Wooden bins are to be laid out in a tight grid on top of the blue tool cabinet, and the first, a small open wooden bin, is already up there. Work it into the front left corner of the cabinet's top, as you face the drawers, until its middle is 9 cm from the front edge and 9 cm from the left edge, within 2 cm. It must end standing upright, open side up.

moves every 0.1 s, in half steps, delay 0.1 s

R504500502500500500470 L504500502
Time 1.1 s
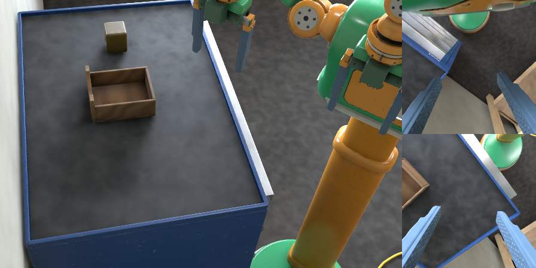C549 R521665441500600500585500447080e535615488 L578660402500600500585500447080e620611377

R489508504500506500500
R470520508500516500500
R449534512500524500500
R431544517499528502500
R424548518501530503500
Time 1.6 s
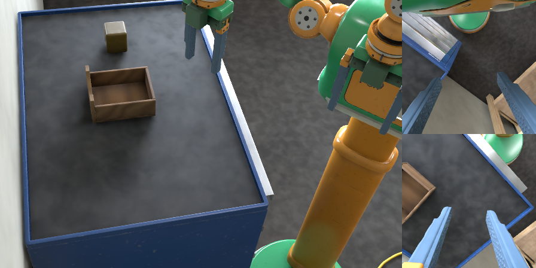C549 R512670443501600500577499437050e533618488 L578660402500600500585500447080e620611377

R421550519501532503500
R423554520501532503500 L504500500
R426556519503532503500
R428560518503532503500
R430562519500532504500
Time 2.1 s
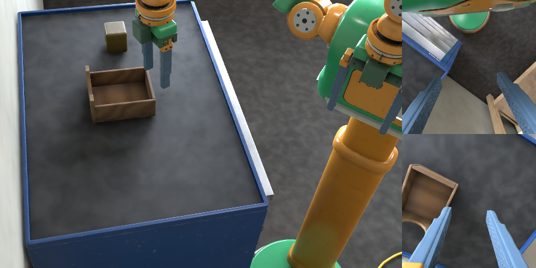C549 R488687448502600500553499415050e523627484 L578659402500600500585500448080e621611377

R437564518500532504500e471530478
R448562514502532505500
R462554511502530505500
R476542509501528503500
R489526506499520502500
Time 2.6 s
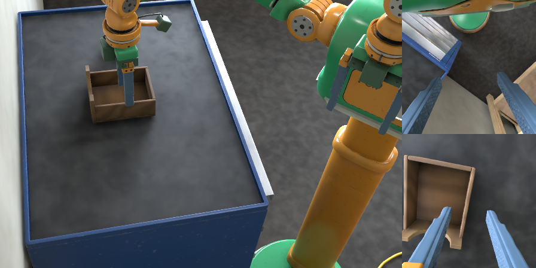C549 R475702451501600500527500404050e516635480 L578660402500600500585500448080e621610377

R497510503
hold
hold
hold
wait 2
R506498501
